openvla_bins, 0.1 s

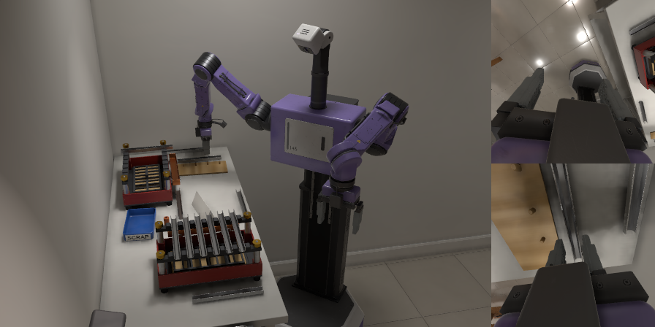R -187 -64 2381, 1 89 46, -18 -45 87, 31. L 264 171 1430, 1 89 46, -86 -22 45, 94. Base. Camera 1975, -1 -89 -46

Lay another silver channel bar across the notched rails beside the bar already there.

128 134 131 128 128 128 83 128 128 128 128 128 128 255 128 128 128
